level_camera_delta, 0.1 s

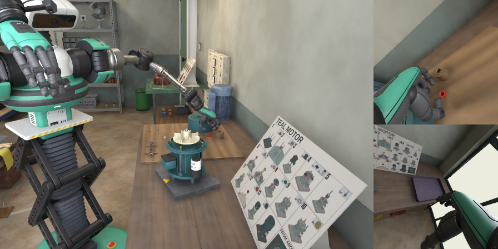R -313 115 550, 0 100 0, 80 0 -60, 96, tips 15 -12 123, 21 106 124, 4 106 125, -13 107 122, -28 104 102. L 119 498 1238, 0 100 -1, -99 -1 -14, 19, tips 17 -23 107, 17 -71 108, 6 -44 74, -10 -40 66, -22 -39 60. Base. Camera 539, 0 35 94, 100 0 0

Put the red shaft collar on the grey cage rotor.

R500500500r500500500 L502513499500500500501t499501500i500500501m500500499r500500499l500500500 B500500500
